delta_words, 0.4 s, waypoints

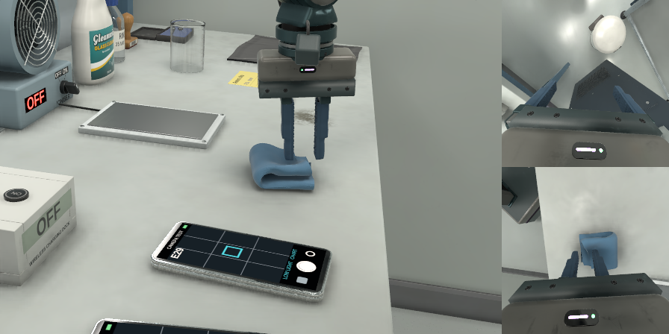R 84 269 667, 9 100 0, -100 9 -2, 26. L 250 219 -271, 0 100 0, 58 0 -82, 110. Camera 314, 3 41 91, 100 -7 0

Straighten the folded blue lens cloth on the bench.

R left 10 up 31 near 9 tipaway 0 L right 0 tipaway 0
